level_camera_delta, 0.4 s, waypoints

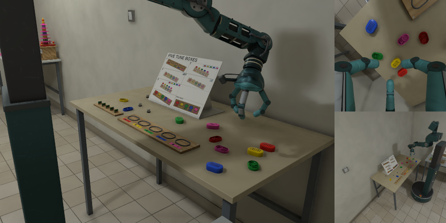R 265 334 940, -5 100 -1, 48 3 88, 55, tips 0 -36 141, 31 18 141, -31 18 141. Base. Camera 495, 0 32 95, 100 0 0

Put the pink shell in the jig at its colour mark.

R477583542503447501501t500500500i500500500m500500500
